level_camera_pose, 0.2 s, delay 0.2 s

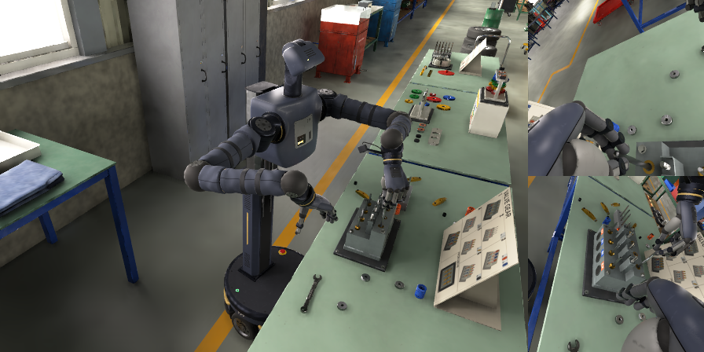R 169 734 916, 0 100 0, 79 -1 61, 96, tips 15 -12 123, 21 106 124, 4 106 125, -13 107 122, -28 104 102. L 436 745 1042, 0 100 0, -5 0 100, 0, tips 15 -39 124, 24 -54 125, 6 -52 125, -10 -41 63, -21 -39 57. Base. Camera 1823, 1 53 85, 100 -3 0
R542684479500600500579499561096t500500500i500500500m500500500r500500500l500500500 L609686510500600500495500600000t500500500i500500500m500500500r500500500l500500500 B500500500

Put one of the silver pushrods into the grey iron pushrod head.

L609691510t500498499i499503499m500501500r500500501l501500500
